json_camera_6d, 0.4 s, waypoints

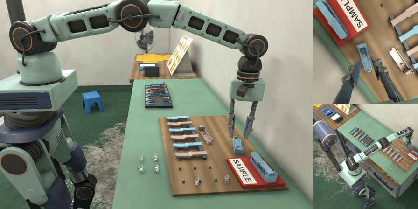R 277 90 750, 0 93 38, -97 -9 22, 35. Base. Camera 435, 0 -93 -38
{"arm": {"position": [0.277, 0.090, 0.750], "rotation": [-0.239, 0.365, -0.900, -0.971, -0.091, 0.221], "gripper": 0.035}, "base": [0.000, 0.000, 0.000]}

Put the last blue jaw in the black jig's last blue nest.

{"arm": {"position": [0.278, 0.122, 0.763], "rotation": [-0.239, 0.365, -0.900, -0.971, -0.091, 0.221], "gripper": 0.035}, "base": [0.000, 0.000, 0.000]}
